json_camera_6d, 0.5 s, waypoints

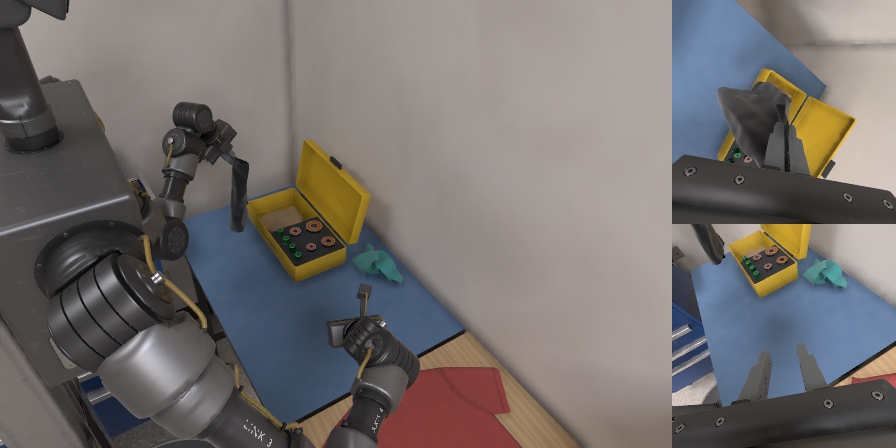R 25 220 1084, -16 3 99, 98 -10 16, 33. L -295 -183 1394, 29 39 87, 56 -81 18, 2. Base. Camera 1072, 3 -76 -65
{"right": {"position": [0.025, 0.220, 1.084], "rotation": [-0.105, -0.994, 0.015, 0.982, -0.102, 0.161], "gripper": 0.033}, "left": {"position": [-0.295, -0.183, 1.394], "rotation": [-0.779, -0.434, 0.454, 0.556, -0.812, 0.179], "gripper": 0.002}, "base": [0.000, 0.000, 0.000]}

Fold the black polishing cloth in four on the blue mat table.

{"right": {"position": [0.025, 0.220, 1.084], "rotation": [-0.106, -0.994, 0.015, 0.982, -0.102, 0.161], "gripper": 0.033}, "left": {"position": [-0.289, -0.146, 1.432], "rotation": [-0.778, -0.439, 0.449, 0.562, -0.806, 0.185], "gripper": 0.005}, "base": [0.000, 0.000, 0.000]}
